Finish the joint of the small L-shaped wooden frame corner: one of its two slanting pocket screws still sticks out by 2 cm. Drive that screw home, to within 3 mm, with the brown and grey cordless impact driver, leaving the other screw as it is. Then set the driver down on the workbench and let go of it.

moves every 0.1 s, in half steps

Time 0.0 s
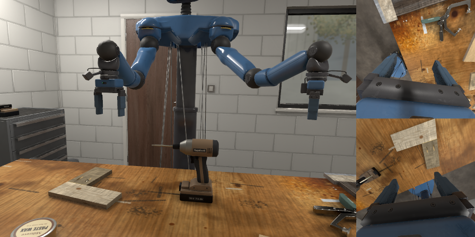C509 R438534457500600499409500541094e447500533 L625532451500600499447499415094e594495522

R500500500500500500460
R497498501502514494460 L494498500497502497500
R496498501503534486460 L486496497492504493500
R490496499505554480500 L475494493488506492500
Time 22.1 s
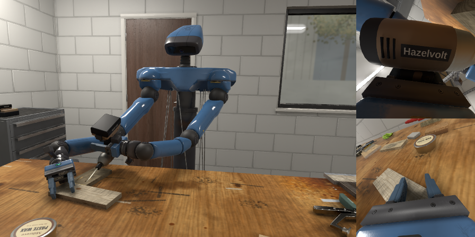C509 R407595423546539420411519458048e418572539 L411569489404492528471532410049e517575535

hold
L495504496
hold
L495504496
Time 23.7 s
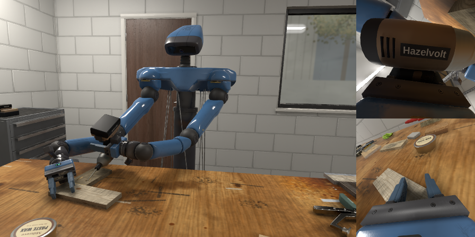C509 R407595423546539420411519458048e418572539 L411569488404492528471531409049e516573534

hold
hold
L495504496
hold
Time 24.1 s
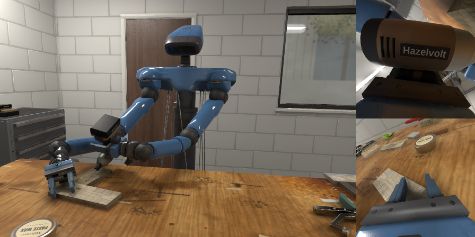C509 R407595423546539420411519458048e418572539 L411569487404492528471531409049e516573533

L495506496
hold
L495506496
hold
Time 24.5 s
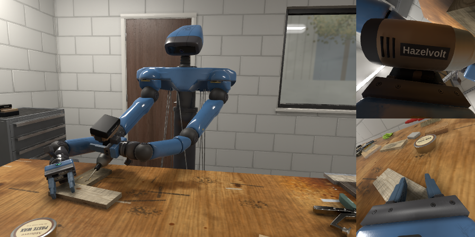C509 R407595423546539420411519458048e418572539 L411569487404492528471531409049e516572533

hold
L495506496
hold
L495506496
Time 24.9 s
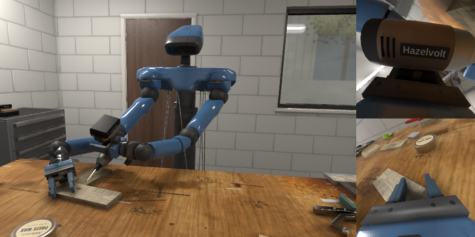C509 R407595423546539420411519458048e418572539 L411569487404492528471531409049e516572533

hold
L495506496
hold
L495506496
